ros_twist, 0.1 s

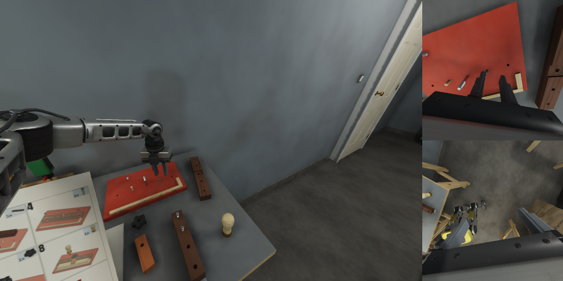R 301 -436 443, 0 0 -100, 0 -100 0, 110. L 513 374 64, 0 0 -100, 28 -96 0, 30. Base. Head 17 29. Camera 126 27 483, 84 26 -48, 29 -96 0

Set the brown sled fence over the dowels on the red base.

right_twist: {linear: {x: 0.000, y: 0.000, z: 0.000}, angular: {x: 0.00, y: 0.00, z: 0.00}}
right_gripper: {position: 0.110}
left_twist: {linear: {x: 0.110, y: -0.192, z: 0.013}, angular: {x: -0.01, y: -0.01, z: 0.41}}
left_gripper: {position: 0.041}
cmd_vel: {linear: {x: 0.000, y: 0.000}, angular: {z: 0.00}}
head: {pan: 0.00, tilt: 0.00}
